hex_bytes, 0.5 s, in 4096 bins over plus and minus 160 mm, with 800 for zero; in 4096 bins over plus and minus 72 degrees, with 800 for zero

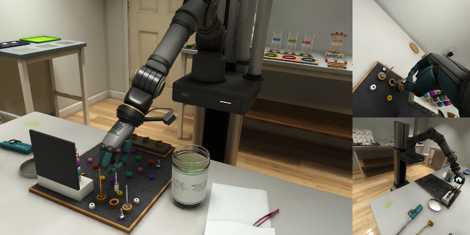R -120 367 531, -7 99 -10, -57 -13 -81, 0, tips 15 32 90, 16 44 92, 5 36 60. Base. Camera 1201, 2 40 92, 100 -4 0

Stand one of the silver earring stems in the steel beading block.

68834171D800800800FFF800800800800800800800800800800800800
